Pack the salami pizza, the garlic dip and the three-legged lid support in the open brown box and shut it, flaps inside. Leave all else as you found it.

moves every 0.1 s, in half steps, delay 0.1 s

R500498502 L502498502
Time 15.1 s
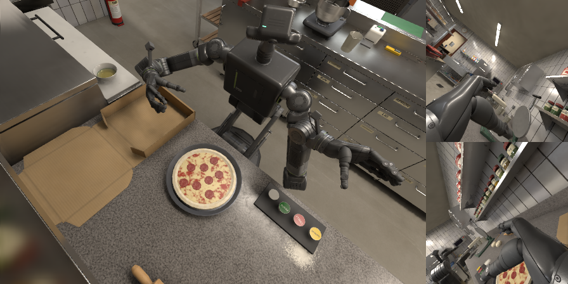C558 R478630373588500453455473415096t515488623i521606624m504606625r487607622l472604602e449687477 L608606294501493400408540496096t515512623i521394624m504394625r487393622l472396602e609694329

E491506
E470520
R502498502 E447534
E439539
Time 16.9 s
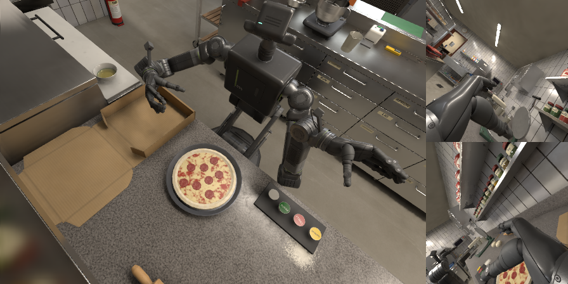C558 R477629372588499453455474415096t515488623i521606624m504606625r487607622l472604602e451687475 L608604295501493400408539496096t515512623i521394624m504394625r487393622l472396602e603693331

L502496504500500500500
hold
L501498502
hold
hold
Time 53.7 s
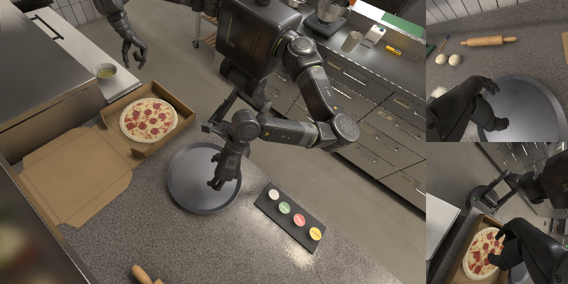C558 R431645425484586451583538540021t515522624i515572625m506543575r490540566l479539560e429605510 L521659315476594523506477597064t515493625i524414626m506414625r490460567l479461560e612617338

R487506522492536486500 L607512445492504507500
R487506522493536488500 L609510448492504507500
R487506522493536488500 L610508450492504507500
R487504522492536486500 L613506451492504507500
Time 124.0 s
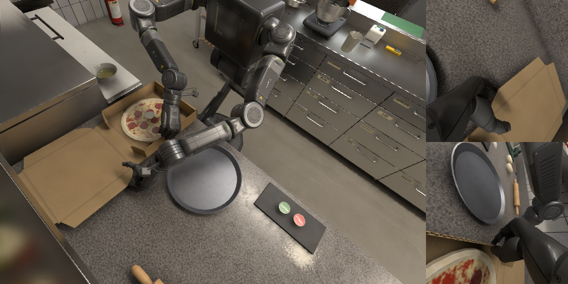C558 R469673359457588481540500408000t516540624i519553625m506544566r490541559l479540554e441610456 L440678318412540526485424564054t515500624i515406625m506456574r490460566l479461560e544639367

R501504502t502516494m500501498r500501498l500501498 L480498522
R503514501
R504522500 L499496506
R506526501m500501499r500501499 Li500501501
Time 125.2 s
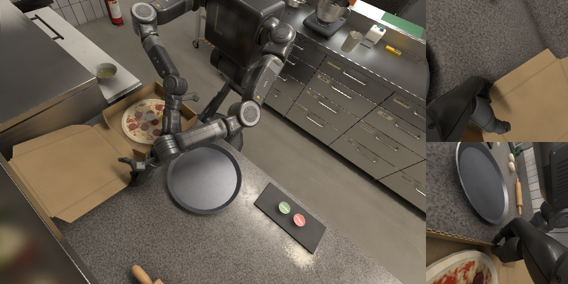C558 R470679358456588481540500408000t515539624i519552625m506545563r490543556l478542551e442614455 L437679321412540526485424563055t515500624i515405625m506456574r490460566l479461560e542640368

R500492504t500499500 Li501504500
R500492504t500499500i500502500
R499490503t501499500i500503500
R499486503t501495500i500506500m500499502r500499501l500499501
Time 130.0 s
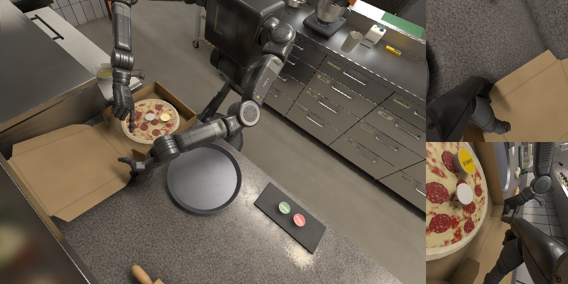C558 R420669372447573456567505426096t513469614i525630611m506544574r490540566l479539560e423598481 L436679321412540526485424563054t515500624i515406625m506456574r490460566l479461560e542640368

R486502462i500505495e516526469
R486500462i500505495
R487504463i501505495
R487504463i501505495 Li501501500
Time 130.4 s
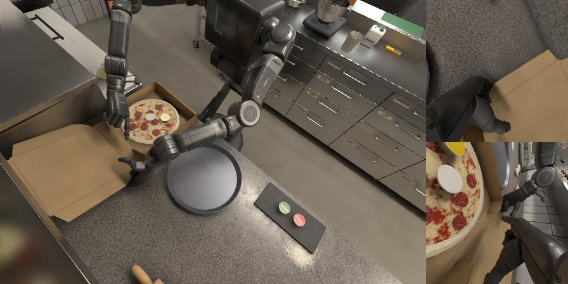C558 R417670364447573457567505426096t513469614i525632609m506544574r490540566l479539560e426602475 L436679321412540526485424563054t515500624i515406625m506456574r490460566l479461560e542639368

R485506465i501505495
R487508468i500505495 Li501501501
R490518473498498501500i500505495
R492530479i500505495
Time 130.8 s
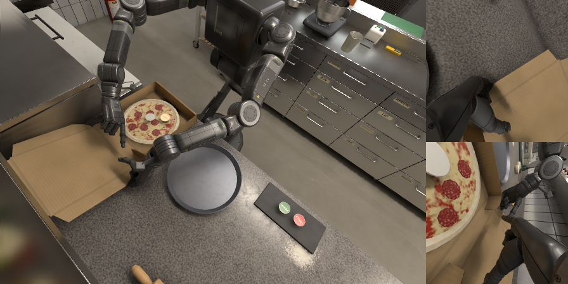C558 R414672356448573456568504426096t513469614i526635607m506544574r490540566l479539560e431613468 L436679321412540526485424563055t515500624i515405625m506456574r490460566l479461560e542639368

R494546487498496501500i501505495
R497558495501496502500i501505495
R505558504501490502500i501505495 Li500503500
R516542514502484503500i500505495
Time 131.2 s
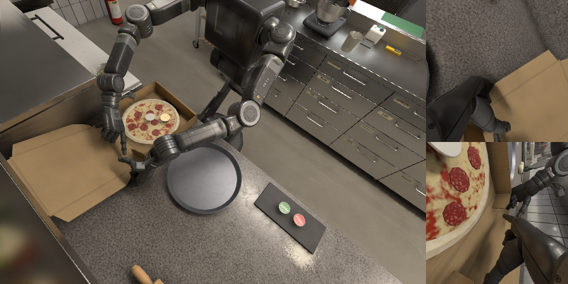C558 R413682354448573455569505428096t513469614i526639603m506544574r490540566l479539560e434621465 L436679321412540526485424563055t515500624i515405626m506456574r490460566l479461560e542639368

R520524521502480503500i500504495
R521512522502480503500i500504494
R521508522501480502500
R522504520501482502500i501504494e493506511
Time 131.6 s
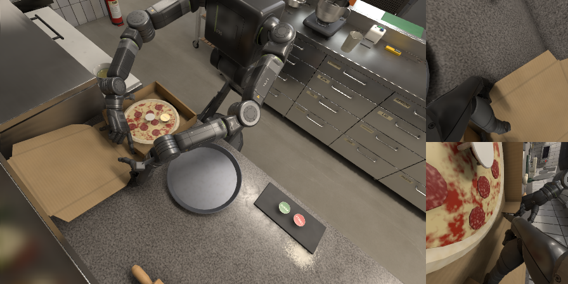C558 R417687356453573450578508438096t513469614i526642599m506544574r490540566l479539560e435627466 L436679321412540526485424563055t515500624i515406625m506456574r490460566l479461560e542639368

R517508516505488504500i502504494
R510512508508494509500
R506514506509500511500i503504494
R505510504505500509500i504504494
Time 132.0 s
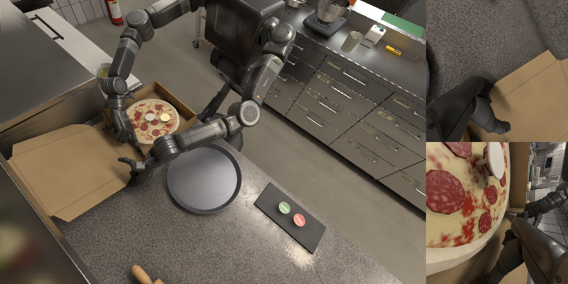C558 R419689358454573449582512444096t513469614i524644596m506544574r490540566l479539560e434627468 L436679321412540526485424563055t515500624i515406625m506456574r490460566l479461560e542639368

Ri509504495
Ri512503495 L499496503
Ri512503495
Li501503501
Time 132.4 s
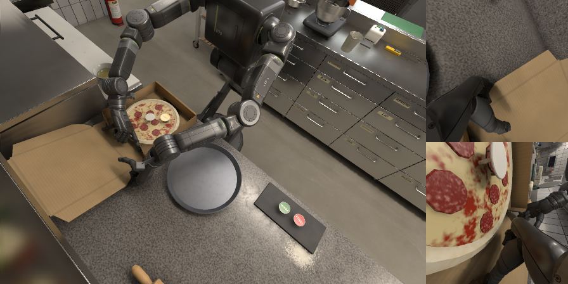C558 R419689358453572450581513443096t513469614i525648591m506544574r490540566l479539560e434627467 L436679321412540526485424563055t515500624i515405625m506456574r490460566l479461560e542639368

Ri511499499
Ri511498501
Ri511496504
R507506507502502503500i510490511
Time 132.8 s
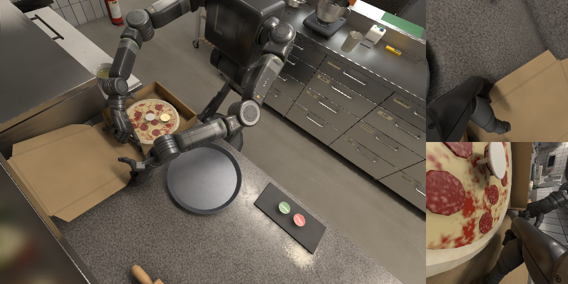C558 R419689358453573450581513443096t513469614i526648590m506544574r490540566l479539560e434627467 L436678321412540526485424563055t515500624i515405625m506456574r490460566l479461560e542639368

R509508511502506503500 Li501504501
R508510514502510503500i509489511 Li500504501
R504512514501512506500i509489511
R504512514501512506500 Li500504501
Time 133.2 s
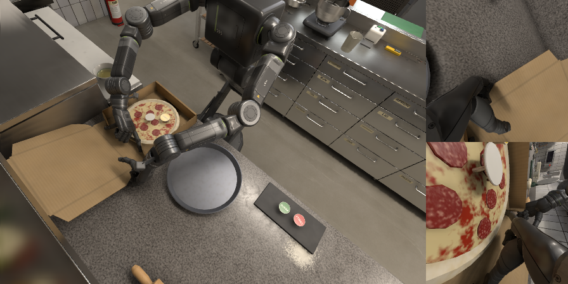C558 R421689359451573451578511438096t512470614i527644596m506544574r490540566l479539560e432625469 L437678321412540526485424564055t515500624i515405626m506456574r490460566l479461560e542639368

R502514515503512505500i508492509
R501516513503512505500t503499500i508492508
R501516513503512505500t503500501i507492508e502468485
R501514513503512505500t503501501i508497503
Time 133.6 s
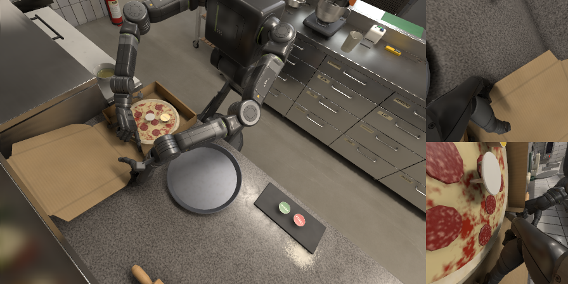C558 R422689361449572454574509433096t513470615i527643598m506544574r490540566l479539560e431621470 L437678321412540526485424564055t515500624i515405626m506456574r490460566l479461560e542639368

R501514513503512505500t502500500i508499500
R501514513503512505500t501497498i508502496e507476484
R505514511503510505500i508503495e505494490 Li501505500
R504514510502506503500i508503494e502512496
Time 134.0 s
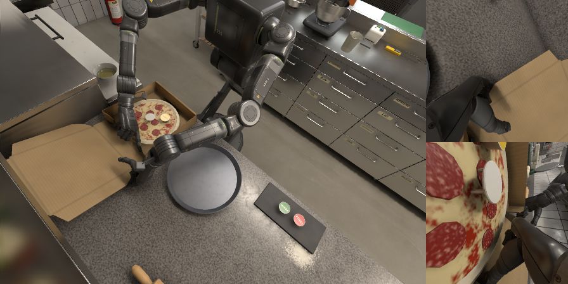C558 R422690363446572457568508427096t515472616i527645595m506544574r490540566l479539560e430615469 L437678321412540526485424564055t515500624i515405626m506456574r490460566l479461560e542639368

R503516508500504500500t500499499i509503494e500520504
R503516505498502497500i509503494e500526507 Li500503500
R503514505498500497500t500499499e500526507
R503512505499500498500e501518502
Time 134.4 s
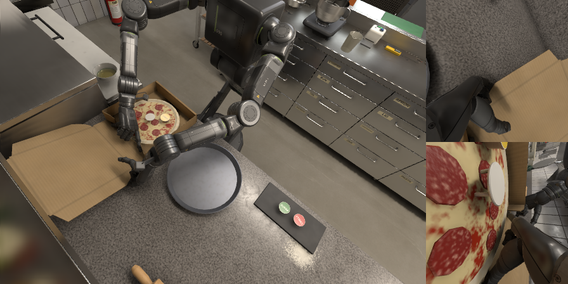C558 R422691363447573457566503425096t511470614i529648590m506544574r490540566l479539560e429618471 L436678321412540526485424564054t515500624i515407625m506456574r490460566l479461560e542640368

Rt503500501i507503494 Li500502500
Rt504500501i505503495 Li500502501
Ri502502496
Rt506502502i499499501 Li500502501
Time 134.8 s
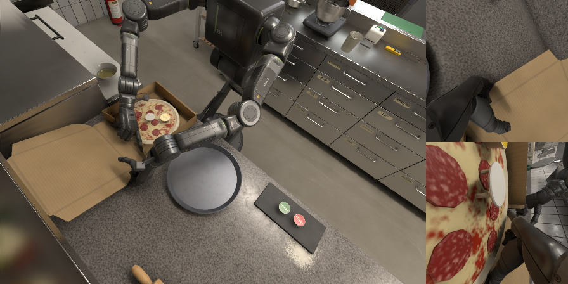C558 R422691363447573457566503425096t510469613i531651586m506544574r490540566l479539560e430619471 L436678321412540526485424564054t515500624i515406625m506456574r490460566l479461560e542640368

R501508506
hold
L495498503499502498500
L493498504501504497500
L493492504501506497500i501503500
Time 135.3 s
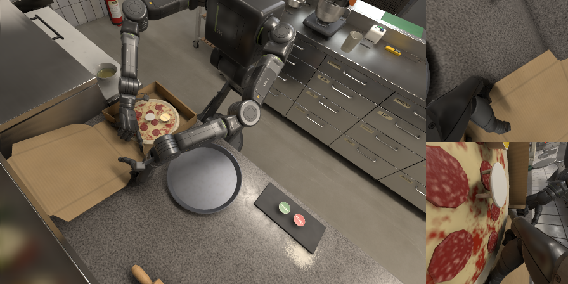C558 R422692363447573457566504425096t510469613i528651586m506544574r490540566l479539560e430619470 L436679321413540527485424564055t515500624i514406625m506456574r490460566l479461560e540639369

L495482503501508497500
L498472504500508496500
L499466506501508494500i501503501
L501464506498508497500
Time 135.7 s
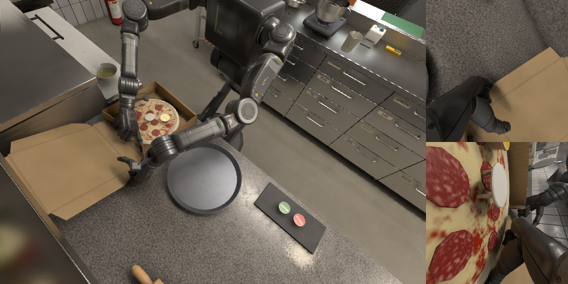C558 R422692363447573457566504425096t510469613i527650587m506544574r490540566l479539560e430619470 L436677322415542531486424564055t515500624i515405625m506456574r490460566l479461560e539637369

L504462507494510499500e507482489
L506462506489510505500i502505501
L505460504485510507500
L503462505483508511500i502506502
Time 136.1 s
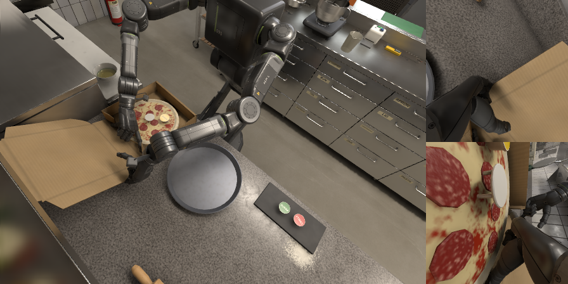C558 R422692363447573457566504425096t510469613i527650587m506544574r490540566l479539560e430619470 L437671323417544534489426566056t515500624i514404625m506456574r490460566l479461560e540634367

L499462503481508512500i502506502
L498474504486506508500
L498484504i502507501
hold
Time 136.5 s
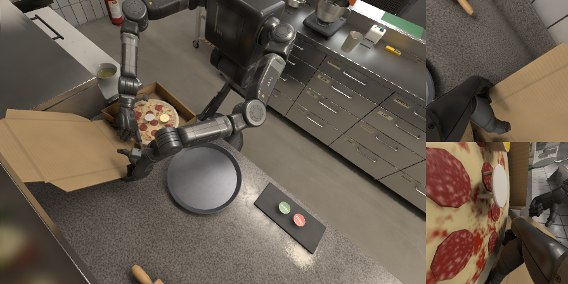C558 R422692363447573457566504425096t510469613i526650587m506544574r490540566l479539560e430619470 L437665322416542534496433574055t515500624i516405626m506456574r490460566l479461560e545635365

hold
hold
L503494512491504505500
L506490517485506509500i500503500
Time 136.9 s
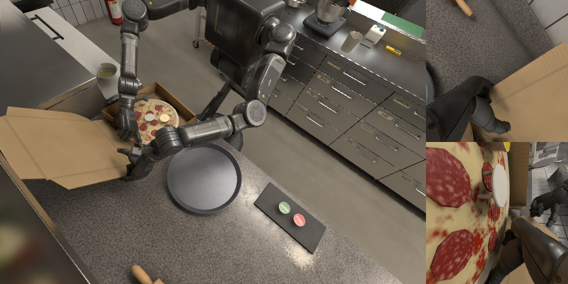C558 R422692363447573457566504425096t510469613i526650587m506544574r490540566l479539560e430619470 L437665322416542534497433574054t515500624i516407626m506456574r490460566l479461560e545635365

L510488524480508513500
L511488526478510514500
L512488528478510514500
L512488528479510511500i500504501
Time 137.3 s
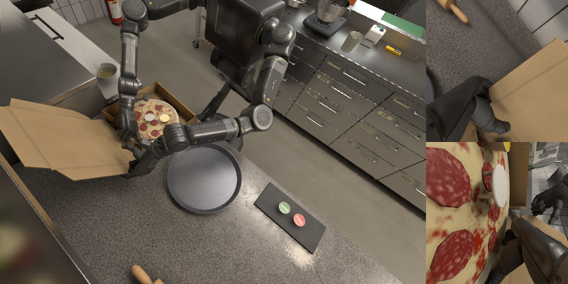C558 R422692363447573457566504425096t510469613i526650587m506544574r490540566l479539560e430619470 L440663326414539533507445583055t515500624i515405625m506456574r490460566l479461560e555640364

L511488526480508510500
L513490525481506512500
L512490523483504511500
L511492521485504509500i501506501e528508499
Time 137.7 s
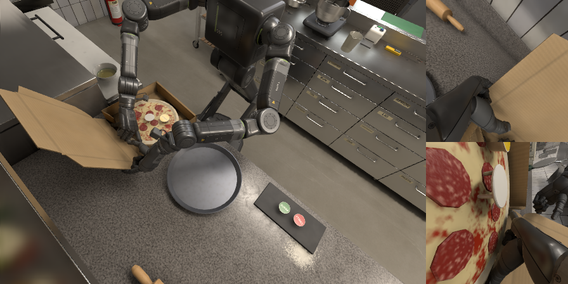C558 R422692363447573457566504425096t510469613i526650587m506544574r490540566l479539560e430619470 L443661329413537532513455588055t515500624i515404625m506456574r490460566l479461560e560643363

L511492521485504507500
L510494520487504506500i501506501
L508494516490504504500
L502496511495502503500
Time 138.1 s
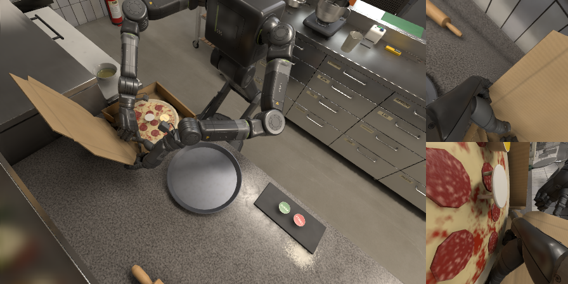C558 R422692363447573457566504425096t510469613i526650587m506544574r490540566l479539560e430619470 L445660332412536530517464592054t515500624i515406625m506456574r490460566l479461560e566644363

hold
hold
L504496510495502503500i500504501
L509494515490502504500
